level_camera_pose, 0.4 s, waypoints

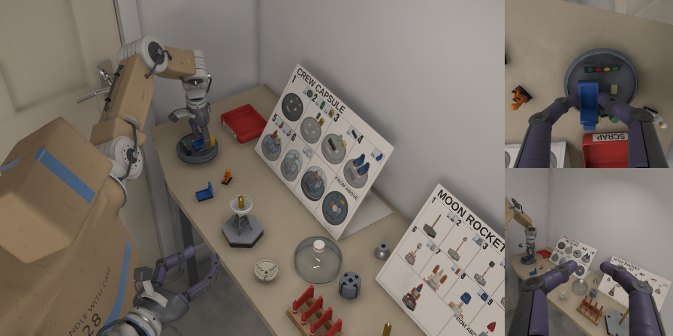R -103 880 682, 50 7 86, 85 -20 -48, 32, tips 0 -25 146, 0 24 147. L -176 1306 1441, 0 100 0, -50 0 87, 21, tips 0 19 146, 0 -19 146. Base. Camera 1362, -1 70 71, 100 2 0
R474720421550507586585480452032t500500500i500500500 L456826610500600500450500587021t500500500i500500500 B500500500

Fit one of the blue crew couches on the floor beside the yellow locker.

Ri500501500 L456829610500600500449500586007t500487495i500520492
